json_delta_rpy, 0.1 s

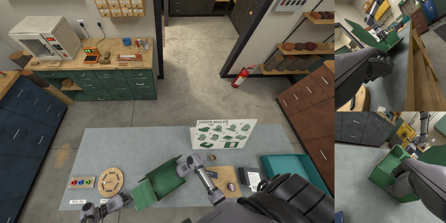R 153 -112 40, -1 10 -99, -10 99 10, 3, tips 14 39 124, 21 57 124, 5 57 125, -12 44 56, -28 40 51. L 183 303 0, 0 -37 -93, 1 93 -37, 0, tips 33 -78 95, 26 -109 121, 5 -40 64, -11 -38 59, -27 -36 55. Base. Camera 217 -29 973, 41 -21 -89, -46 -89 0

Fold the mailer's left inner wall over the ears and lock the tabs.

{"right": {"position": {"x": 0.1, "y": 0.0, "z": -1.3}, "grip": 0.00}, "left": {"position": {"x": -0.4, "y": -1.3, "z": 5.3}}}
